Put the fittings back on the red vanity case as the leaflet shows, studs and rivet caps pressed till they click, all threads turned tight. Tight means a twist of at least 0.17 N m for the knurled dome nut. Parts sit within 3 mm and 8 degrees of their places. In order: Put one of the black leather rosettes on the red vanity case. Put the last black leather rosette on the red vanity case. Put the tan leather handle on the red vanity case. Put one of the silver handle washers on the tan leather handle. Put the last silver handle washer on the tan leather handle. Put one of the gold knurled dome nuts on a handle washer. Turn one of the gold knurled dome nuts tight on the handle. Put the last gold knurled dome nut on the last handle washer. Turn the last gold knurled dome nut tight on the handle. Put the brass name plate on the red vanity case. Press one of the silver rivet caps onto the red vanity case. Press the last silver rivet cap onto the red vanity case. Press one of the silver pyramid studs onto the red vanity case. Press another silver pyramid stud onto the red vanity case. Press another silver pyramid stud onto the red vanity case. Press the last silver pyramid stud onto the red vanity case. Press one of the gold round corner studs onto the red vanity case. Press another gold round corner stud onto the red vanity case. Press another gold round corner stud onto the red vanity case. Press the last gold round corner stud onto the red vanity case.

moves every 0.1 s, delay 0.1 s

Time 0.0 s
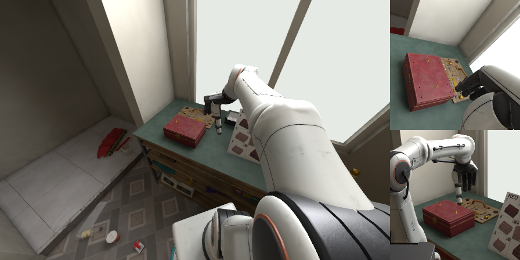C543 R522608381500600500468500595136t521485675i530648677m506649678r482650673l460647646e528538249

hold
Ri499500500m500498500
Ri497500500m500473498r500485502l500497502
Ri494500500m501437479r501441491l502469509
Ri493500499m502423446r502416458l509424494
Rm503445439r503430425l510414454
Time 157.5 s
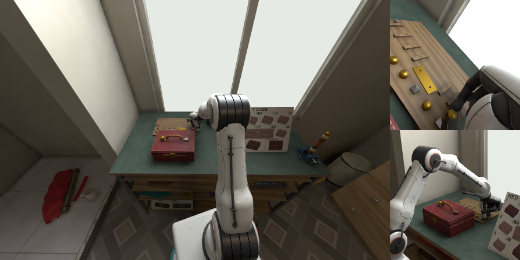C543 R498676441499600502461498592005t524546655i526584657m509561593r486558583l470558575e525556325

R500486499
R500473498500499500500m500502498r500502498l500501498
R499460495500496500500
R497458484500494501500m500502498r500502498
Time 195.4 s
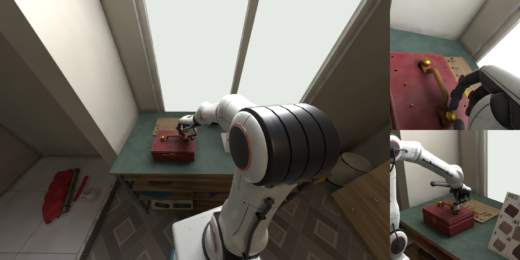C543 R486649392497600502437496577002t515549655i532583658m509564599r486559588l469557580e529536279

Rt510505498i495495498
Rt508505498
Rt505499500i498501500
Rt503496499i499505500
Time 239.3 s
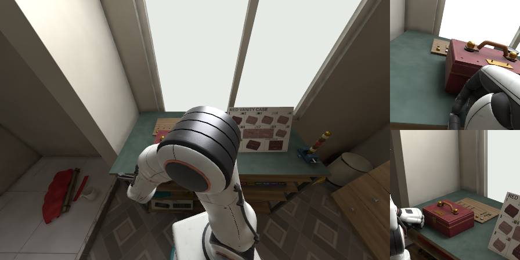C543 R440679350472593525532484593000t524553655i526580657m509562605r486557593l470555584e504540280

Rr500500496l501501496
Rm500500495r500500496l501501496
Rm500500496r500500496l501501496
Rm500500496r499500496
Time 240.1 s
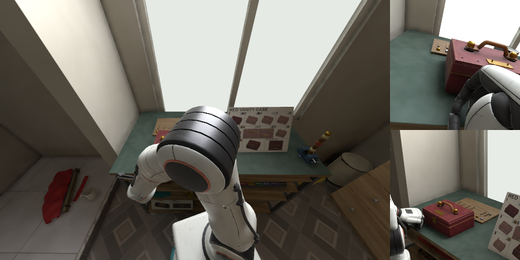C543 R440679350472593525532484593000t525553654i527579657m509562593r486557583l470558575e505540280

R501481500500499498500
R500478500499497493500m500501497r499502498l500501498
R498478501499495487500
R497479501499494484500
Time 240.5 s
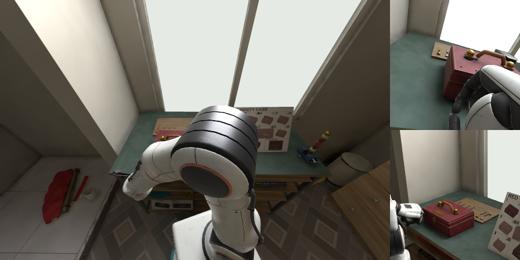C543 R440670350481595524527481595000t525553654i527579657m509563589r486559580l469559572e511538277

R497480501499493483500m500501500r500502499
R498480502499493482500
R498480504499493483500
R499481507499493483500
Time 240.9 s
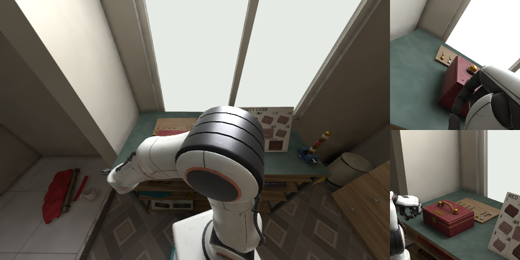C543 R440662350504597522511477597000t525553654i527579657m509564589r486561579l469559572e511538276

R500482509499493483500
R501485512500493482500
R501487514500493482500
R502490516499493483500
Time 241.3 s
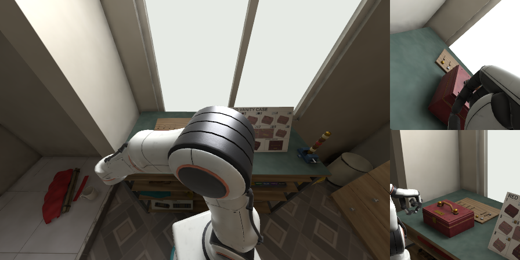C543 R441655355527593523495477597000t525553654i527579657m509564589r486561579l469559572e507539278

R502492517499493483500
R503495518500493483500
R503497518500493483500
R503497518500493483500
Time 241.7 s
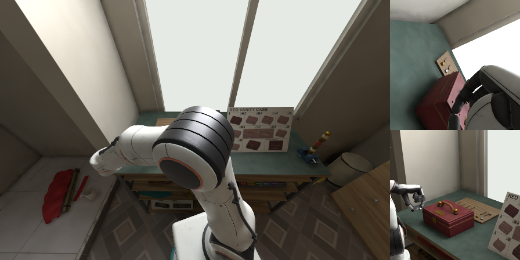C543 R442652363548584526479482596000t525553654i527579657m509564589r486561579l469559572e501542282

R503497518500493483500
R504497518500493483500
R504497518500493483500
R503498517500493484500
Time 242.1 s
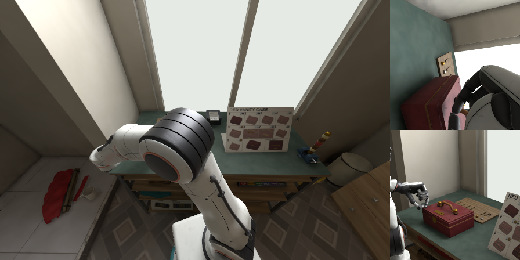C543 R444650372565569531466490593000t525553654i527579657m509564589r486561579l469559572e494546286

R504498516500494485500
R504498513500495487500
R503500510500495490500
R502505507500497494500
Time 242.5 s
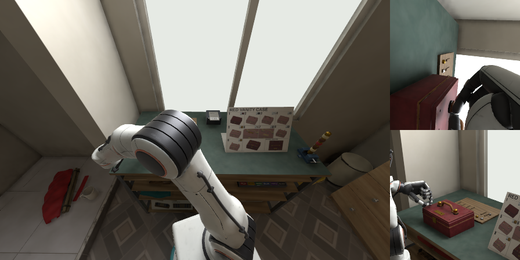C543 R446649378575555537457499590000t525553654i527579657m509564589r486561579l469559572e489549289

R503508504
R502506502
hold
R501499499
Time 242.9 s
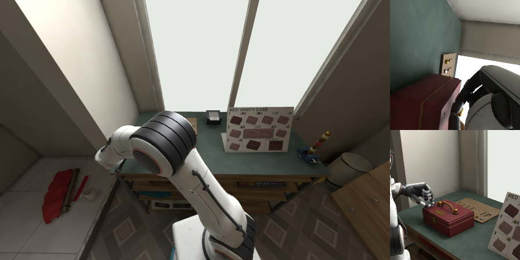C543 R446652380576553537456500590000t525553654i527579657m509564589r486561579l469559572e488550291

hold
hold
R501500499
hold
R501501500
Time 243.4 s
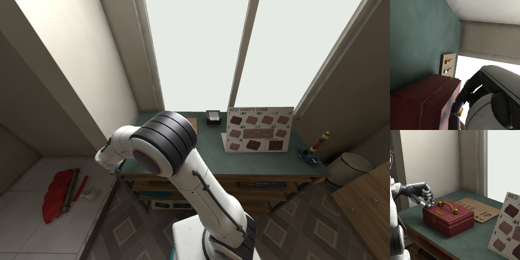C543 R446652379576553537456499590000t525553654i527579657m509564589r486561579l469559572e488550290

R501501500
hold
hold
R501500499
hold
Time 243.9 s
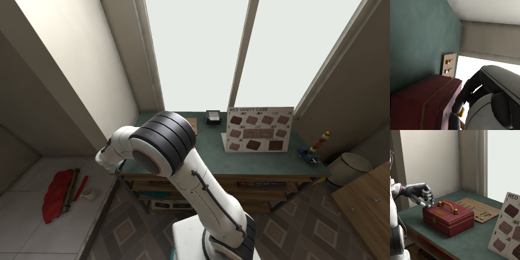C543 R446652380576553537456499590000t525553654i527579657m509564589r486561579l469559572e487550291

hold
hold
Rt500502499i500497499
Rt500499500i500499500
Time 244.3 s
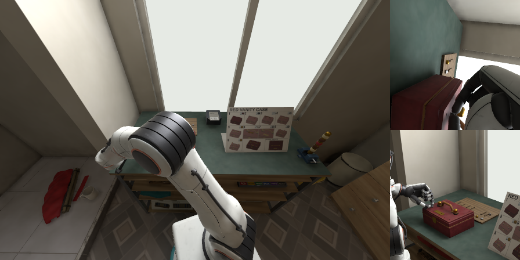C543 R446653379576553537456499590000t525553654i527580657m509564589r486561579l469559572e487550291

Ri500501500
Rt500498500i500502500
Rt500497500i500504500m500500501r500500501l500500501
Rt500496500i499506500m500499507r500499502l500499502
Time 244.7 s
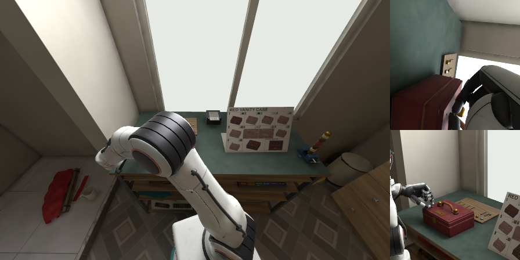C543 R446653379576553537456499590000t524551654i526581657m509564589r486561579l469559572e487550291

Rm500497510r500497509l501497507
Rm500498511r500498506l502496507
Rm500500508l501498507
Ri500499499m500500503r500498505l500500505
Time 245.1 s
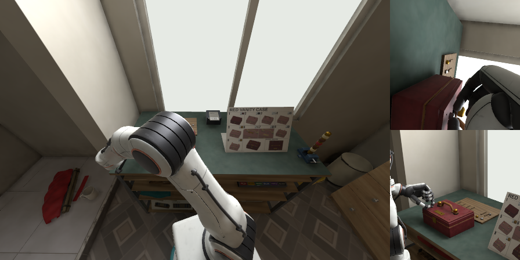C543 R446653379576553537456499590004t524548654i525586657m509561601r486558587l470555579e487550291

Rm500500503l500501504
Rr500498504l501500503
Rr500500503
Rm500501501r500501502
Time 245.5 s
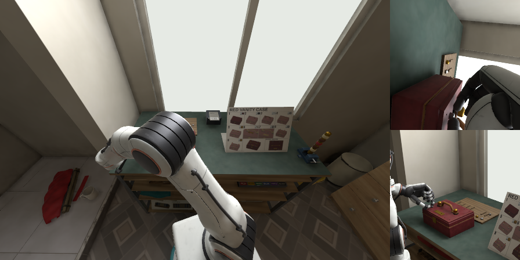C543 R446653379576553537456499590004t524547654i526586657m509561604r486556592l470556584e487550291

Rm500501501
Rr500501501
R501497500
R502496500500499501500
R502496499498498504500
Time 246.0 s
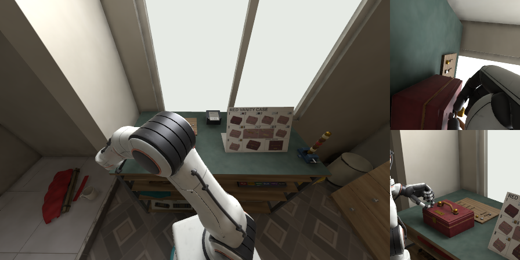C543 R446652380576553537456499590005t524547654i526586657m509562605r486557594l470556584e488550290

R503497499495497508500
R503497500492495511500
R503496500491494513500
R503495499491493515500
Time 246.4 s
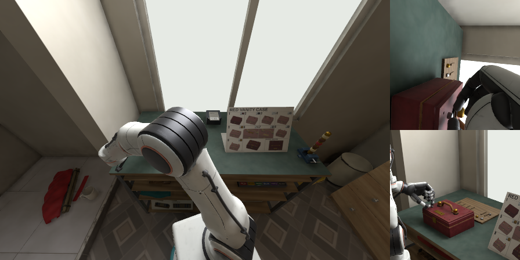C543 R446652380567565537451502587005t524547654i526586657m509562605r486557594l470556584e498544288

R503495500490493516500
R504496500489493515500
R504497501489493515500
R504497501490494515500
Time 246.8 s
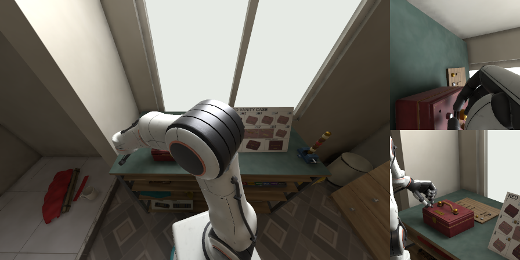C543 R446652379548582531441504581005t524547654i526586657m509562605r486557594l470556584e511539284

R504496501490494515500
R504497501490494515500
R504497501491494513500
R503498501493495511500
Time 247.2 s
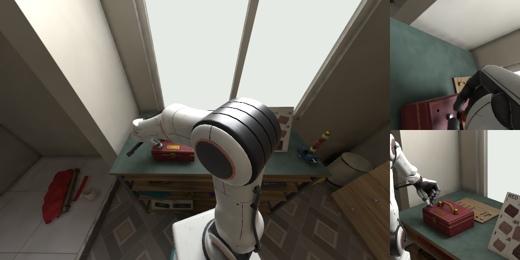C543 R446652379527594521433502574005t524547654i526586657m509562605r486557594l470556584e519537281

R503498502494497510500
R503499501494497509500
R503499501495497508500
R503499501495497507500
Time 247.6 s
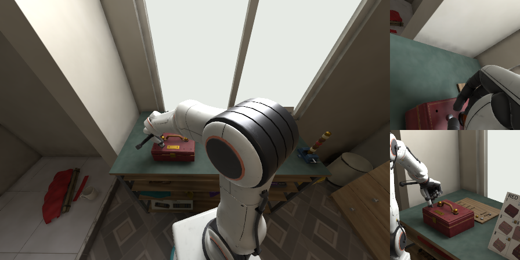C543 R445651379513598513428500570005t524547654i526586657m509562605r486557594l470556584e521537281

R503499501495497507500
R502499501496498506500
R501500500497499504500
hold
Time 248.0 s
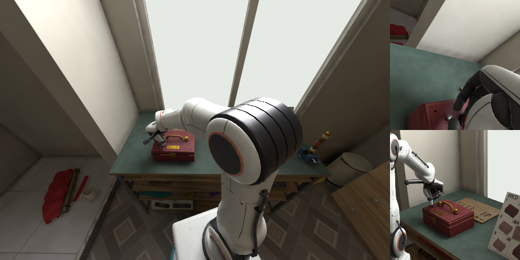C543 R445651380504600508426498567005t524547654i526586657m509562605r486557594l470556584e522537282

hold
hold
R502500500t500501500
R502502500
R502506500
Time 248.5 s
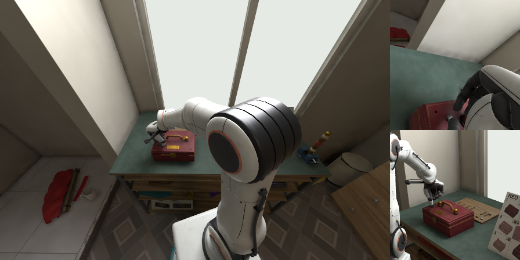C543 R445652380503600507426498567004t524548654i526586657m509562605r486557594l470556584e522537282

R502508500
R501506500
hold
hold
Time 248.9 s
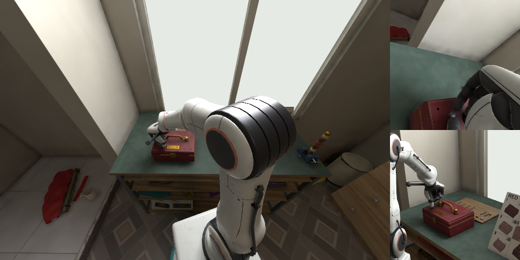C543 R446655380503600507426498567004t525548654i526586657m509562605r486557594l470556584e521538284

R501498499t500502500i500497500
Rt500504500i500495500
Rt500504500
Rt500504500i501495500
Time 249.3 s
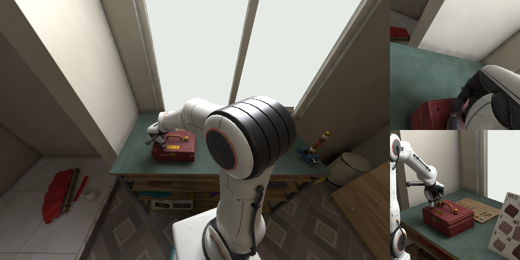C543 R446654380503600507426498567000t525552654i526582657m509562605r486557594l470556584e521538283

Ri501495500
Rt500503500i501495500
Rt500500499i500499499
Rt500502498i500497497m500500497r499500497l500500498
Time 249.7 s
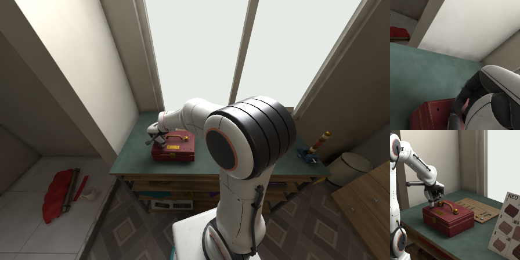C543 R445654380503600507426498567000t525553655i526579658m509562605r486557594l470556584e521538283

Rt500503497m500499495r500500496l501500496
Rt500505498i500496498r500500496
Rm500500495r500500496l501501496
Rm500500495r500500496l501501496
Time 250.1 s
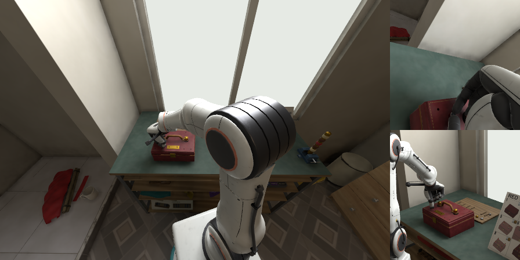C543 R446654380503600507426498567000t524552654i526579656m509561600r486557589l470556580e521538283

Rt501503499i501497499r500501496
Rt500502499i500498499m500500496r500501497l500501497
Rm500501498r499502498
R501498499m500501500l500501500
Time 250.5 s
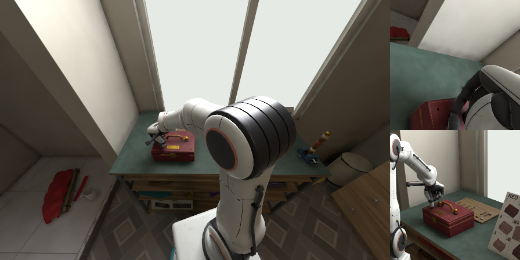C543 R446654380503600507426498567000t524552654i526579657m509562594r486558585l470557576e521538283

R501492499r499501501l500500501
R503485499500499500500
R510484498500494500500
R516488496500489500500
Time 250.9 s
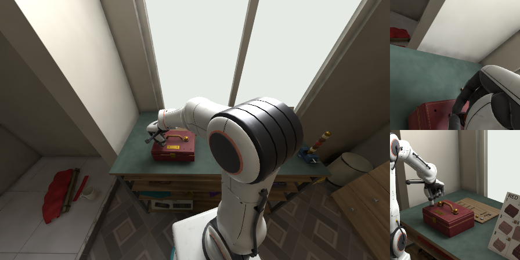C543 R447650380503600507423498564000t524553654i526579657m509562595r486558585l469558577e523537281

R520493494500485500500
R522497494499484500500
R521498495499485500500t501503499i501497499r500501499
R520498495499486500500m500500499r500501498l501500499
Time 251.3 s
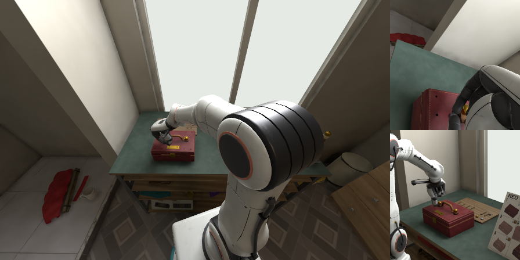C543 R456648377501600508411497545000t524553654i526579657m509562595r486559585l469558577e526536279

R517500495499488499500t501504498i501496498m500501497r500501497l501501498
R514502496499491499500m500501496r500501497l500501497
R509506498499495500500t500505498r500501497l500501497
R505508499m500501497r500501497
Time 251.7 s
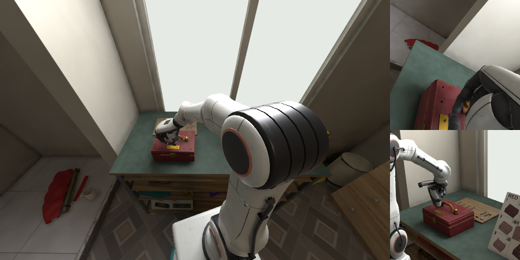C543 R461648376500600508405497533000t525553654i526579657m509563592r486560582l469559574e526537280

R502506499r500501498
Rt500504498
Rt500503499i500497499m500499501r500500501l501500501
Rt500502499m500499504r500499503l501499502
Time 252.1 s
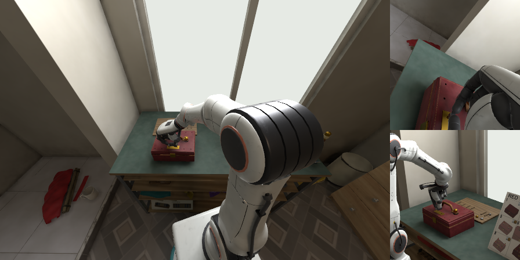C543 R462650376500600508405498533000t525553655i526579657m509564590r486560581l469559573e526537281

Rm500499505r500499504l501499503
R499500500501500500500m500499504l501499503
R499500500502500499500
hold
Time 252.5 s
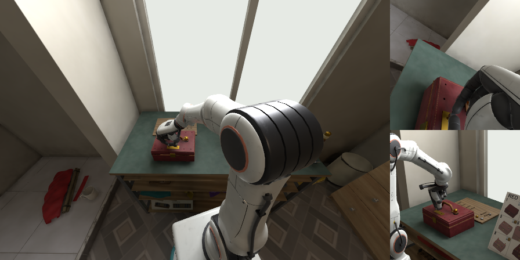C543 R461650376501600509405498533000t524553655i526579657m509562595r486559585l470558577e526537280

R500500499m500500502r500499501
R501502500
R501504500
R501505500
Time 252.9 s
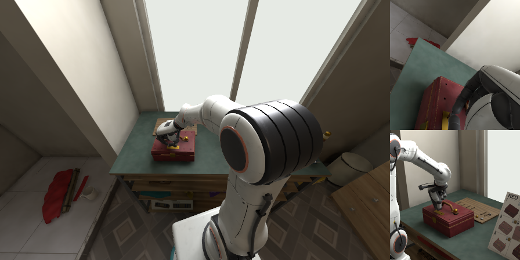C543 R461651376501600509405498532000t524553655i526579657m509562596r486558585l470558577e526537281

R501505499
R501505499
R501504499
R501503500
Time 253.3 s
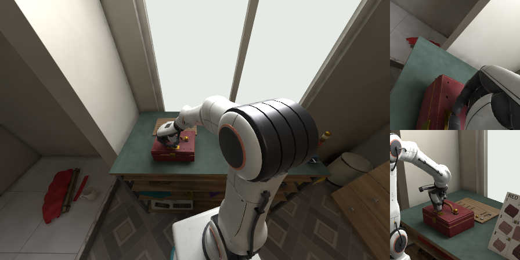C543 R461653376501600509405498533000t524552654i526579657m509562596r486558585l470558577e525537282

R501499500t501503499
Rt501504499m500501499r499501499
Rm500501498r499501498l500500499
R500500499
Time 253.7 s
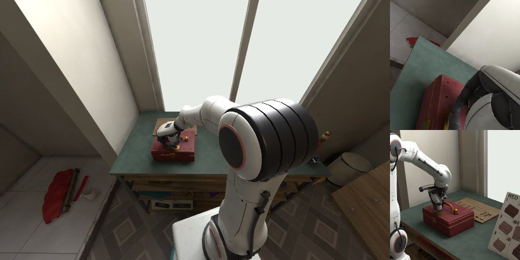C543 R461653376501600509405498533000t525553655i526579657m509563595r486559585l470558577e526537282

hold
hold
R501502500m500500499l501500499
R501504500t500506497i501494497
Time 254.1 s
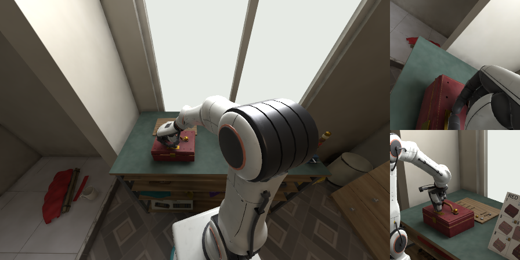C543 R461653376501600509405498532000t525553654i526579657m509563594r486559584l469558576e525537282

R501505499t501510495i502491495m500500499r500501499
R501506499t501512495i502488494m500500498r500501498l500501498
R500506499m500501497r500501497
Rm500501497r500501497l500501498
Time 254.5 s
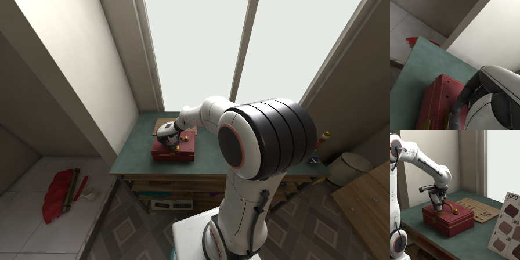C543 R461654377501600509405498533000t525553654i526579656m510563592r486560582l469559574e525537282

Rm500501497
R500507499
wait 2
R501503499t500506497i501494497
R501500499t500499500i500499500
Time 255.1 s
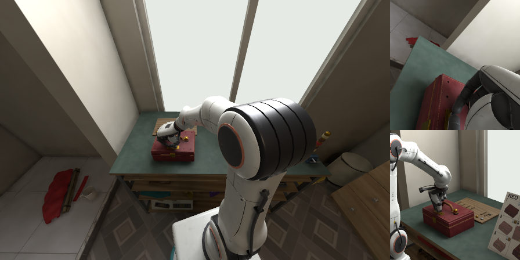C543 R461654377501600509405498532000t525553654i526579657m510564589r486560580l469559573e525537282

R500499499i500501500
Rt500498500i500502500
Rt500497500i499503500
Rt500497500i499503500
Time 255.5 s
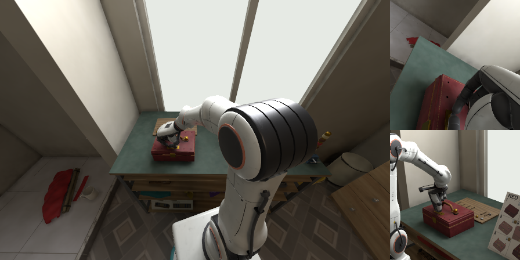C543 R461654376501600509405498533000t525551654i526580657m510564589r486560580l469559573e525537282

R501499500i500504500m500498506r500499502l500499502
Ri500503500m500497510r500495505l501497507
Rm499497511r500497509l500499506
R501498499m499500509r500500506l501499503
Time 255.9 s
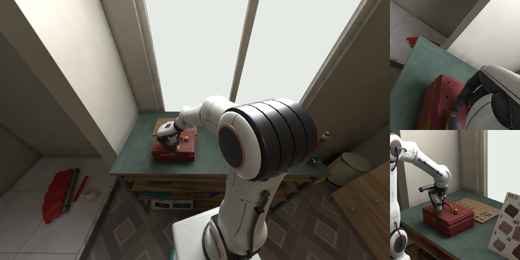C543 R461654376501600509405498532003t525549654i526585657m510561597r486557584l469557577e525537282

R501490499t500500501m500500503r500500505l501500502
R501479501500501500500m500500503r500500503l501500502
R503467506501507501500m500501503r500500503l500500502
R507462513501513501500m500501503r500500503l500500502
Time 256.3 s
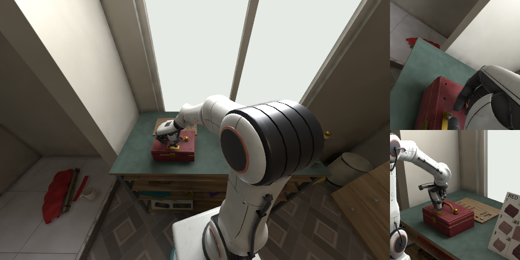C543 R461647377501600509406498534003t525548655i526585657m509561603r486557591l469557581e527536277

R514476527501516501500r500500503l500500502
R520497540501517501500l501500502
R523511547501518501500
R524516548501518501500l501499501
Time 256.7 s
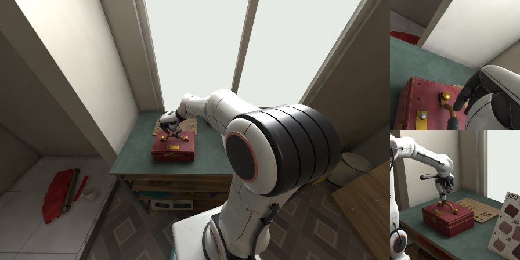C543 R467640390501600510417495556004t525548655i526585657m509562605r486557594l469557583e526537281

R524517548502518500500l500499501
R524517547503518500500l500499501
R523516547503518500500
R523516547503518501500
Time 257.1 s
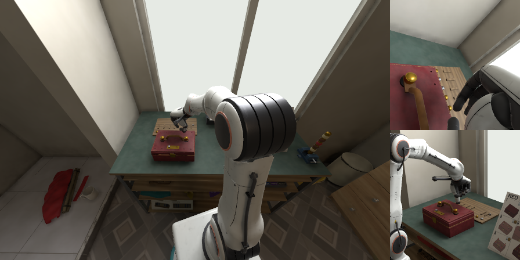C543 R477647412503599510436494577004t525548655i526585657m509562605r486557594l469555584e524540296

R523516546503518501500
R523516546503518500500
R522516546503517500500
R521515543503516500500
